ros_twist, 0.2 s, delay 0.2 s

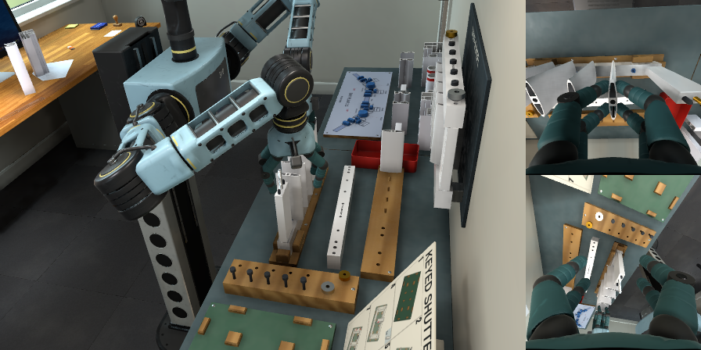R 398 -297 318, -6 16 -99, -93 -36 0, 69, tips 19 -43 131, 19 43 131, -19 43 131, -19 -43 131. L 322 67 192, 0 -1 -100, 3 100 -1, 3, tips 18 9 131, 19 -11 131, -19 -9 131, -19 10 131. Base. Camera 616 -1013 834, -30 77 -56, 95 30 -10

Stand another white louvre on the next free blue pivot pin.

right_twist: {linear: {x: 0.000, y: 0.000, z: 0.000}, angular: {x: 0.00, y: 0.00, z: 0.00}}
right_gripper: {position: 0.070}
right_thumb: {thumb_x: 0.000, thumb_y: 0.000, thumb_z: 0.000}
right_index: {index_x: 0.000, index_y: 0.000, index_z: 0.000}
right_middle: {middle_x: 0.000, middle_y: 0.000, middle_z: 0.000}
right_ring: {ring_x: 0.000, ring_y: 0.000, ring_z: 0.000}
left_twist: {linear: {x: -0.001, y: -0.001, z: -0.021}, angular: {x: 0.00, y: 0.00, z: 0.00}}
left_gripper: {position: 0.000}
left_thumb: {thumb_x: 0.000, thumb_y: 0.000, thumb_z: 0.000}
left_index: {index_x: 0.000, index_y: 0.000, index_z: 0.000}
left_middle: {middle_x: 0.000, middle_y: 0.000, middle_z: 0.000}
left_ring: {ring_x: 0.000, ring_y: 0.000, ring_z: 0.000}
cmd_vel: {linear: {x: 0.000, y: 0.000}, angular: {z: 0.00}}
